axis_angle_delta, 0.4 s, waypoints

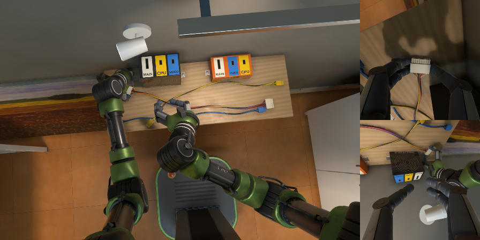R 420 102 1091, 62 37 -69, -30 93 22, 25, tips 0 -21 145, 12 20 147, -12 20 147. L 543 261 857, -2 1 -100, 91 -41 -2, 38, tips 0 29 145, 12 -26 146, -12 -27 147. Base. Camera 254 75 1952, 13 -1 -99, -9 -100 0

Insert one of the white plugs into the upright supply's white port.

right position: 0.0 0.1 0.0; rotation: -0.10 0.20 -0.97 0.3; gripper: 2.5; thumb: 0.0 0.0 0.0; index: 0.0 0.0 0.0; middle: 0.0 0.0 0.0
left position: -0.6 -0.1 0.2; rotation: -0.43 0.81 0.40 0.6; gripper: 1.9; thumb: 0.0 -2.7 -1.1; index: 0.0 2.0 -0.7; middle: 0.0 2.1 -0.7
base: 0.0 0.0 0.0
